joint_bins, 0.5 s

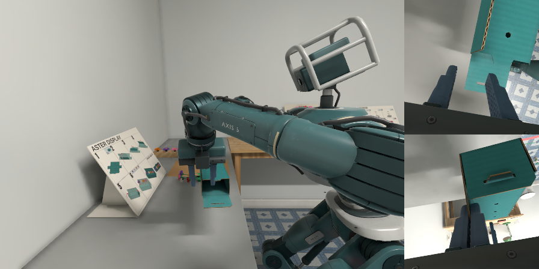R joints 111 28 -104 84 -34 61 -59, 478 17 210, -15 69 -71, -98 -22 -1, 1. L joints 121 68 -104 107 119 -85 -38, 420 266 194, 7 -34 -94, -98 -21 1, 40. Torso joints 266. Base. Camera 324 759 416, 18 -96 -19, -98 -18 -4

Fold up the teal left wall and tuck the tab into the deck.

128 128 128 128 128 128 128 0 98 197 122 151 139 163 72 94 128 128 128 128
